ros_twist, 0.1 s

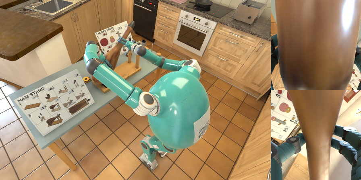R 630 -92 1128, 99 -6 -15, 15 68 71, 34, tips 0 -22 145, 12 31 146, -12 28 146. L 625 92 988, 2 -40 -92, 100 2 1, 103, tips 0 61 146, 12 -59 147, -12 -59 147. Base. Camera -221 615 1788, 46 -48 -75, -69 -72 5

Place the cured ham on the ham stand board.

right_twist: {linear: {x: 0.004, y: -0.087, z: -0.082}, angular: {x: 0.31, y: 0.01, z: 0.01}}
right_gripper: {position: 0.020}
right_thumb: {thumb_x: 0.000, thumb_y: 0.000, thumb_z: 0.000}
right_index: {index_x: 0.000, index_y: 0.000, index_z: 0.000}
right_middle: {middle_x: 0.000, middle_y: 0.000, middle_z: 0.000}
left_twist: {linear: {x: 0.003, y: -0.044, z: -0.022}, angular: {x: 0.31, y: 0.04, z: -0.01}}
left_gripper: {position: 0.088}
left_thumb: {thumb_x: 0.000, thumb_y: 0.000, thumb_z: 0.000}
left_index: {index_x: 0.000, index_y: 0.000, index_z: 0.000}
left_middle: {middle_x: 0.000, middle_y: 0.000, middle_z: 0.000}
cmd_vel: {linear: {x: 0.000, y: 0.000}, angular: {z: 0.00}}
